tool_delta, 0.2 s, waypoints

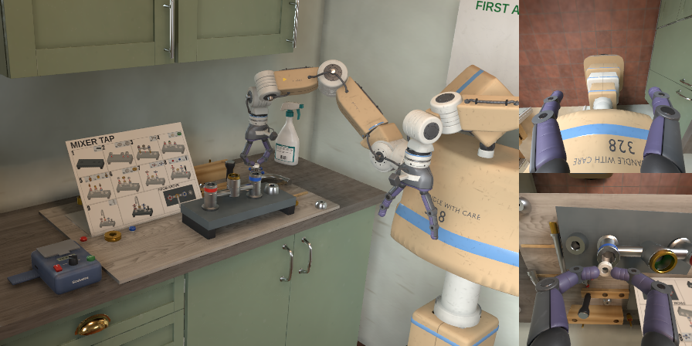R 25 679 1858, 0 100 2, -77 1 -63, 14, tips 0 -16 130, 0 15 130. L 385 591 1280, 0 100 0, -66 0 75, 126, tips 0 75 146, 0 -74 147. Base. Camera 864, 2 35 93, 100 -6 0

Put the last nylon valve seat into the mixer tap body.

R507504505500501500487t500502498i500496498 L500500500500500500500 B500501500
